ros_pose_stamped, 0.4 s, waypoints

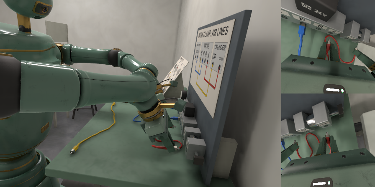R 661 -203 69, 51 10 -85, -10 -98 -18, 14. L 677 -61 70, 48 -32 -82, -11 -95 31, 14. Base. Camera 557 -655 368, 0 95 -30, 100 2 7
right_pose: {position: {x: 0.6609, y: -0.2035, z: 0.0688}, orientation: {x: -0.959, y: 0.074, z: -0.263, w: 0.072}}
right_gripper: {position: 0.0135}
left_pose: {position: {x: 0.6771, y: -0.0610, z: 0.0696}, orientation: {x: 0.953, y: -0.014, z: 0.253, w: 0.165}}
left_gripper: {position: 0.0135}
base: {forward: 0.0000, left: 0.0000, turn_left: 0.000}

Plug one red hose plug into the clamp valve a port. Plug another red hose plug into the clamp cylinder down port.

right_pose: {position: {x: 0.6816, y: -0.2073, z: 0.0687}, orientation: {x: -0.958, y: 0.078, z: -0.268, w: 0.070}}
right_gripper: {position: 0.0000}
left_pose: {position: {x: 0.6979, y: -0.0630, z: 0.0682}, orientation: {x: 0.954, y: -0.013, z: 0.251, w: 0.164}}
left_gripper: {position: 0.0000}
base: {forward: -0.0001, left: 0.0000, turn_left: 0.000}
